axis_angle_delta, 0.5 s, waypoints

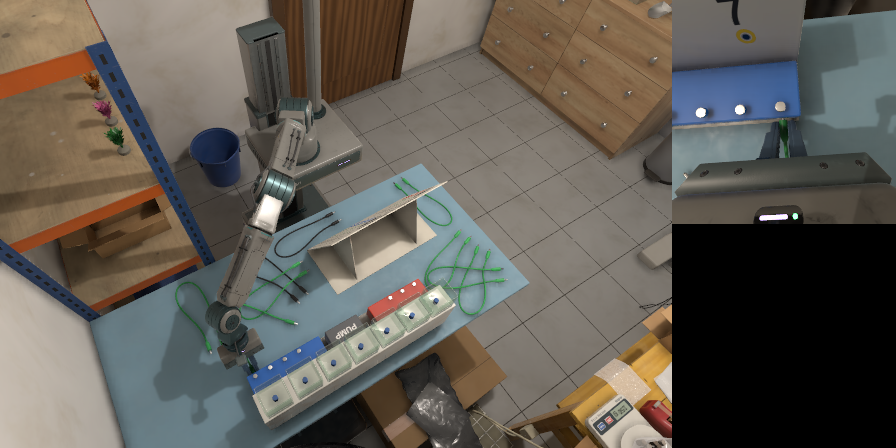R 665 -479 44, 43 1 -90, 0 -100 -1, 11. Base. Camera 1020 -443 1266, -45 29 -84, 52 85 2

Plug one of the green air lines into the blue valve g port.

position: 0.7 -0.1 0.0; rotation: -0.49 -0.77 -0.41 0.9; gripper: 0.0
base: 0.0 0.0 0.0
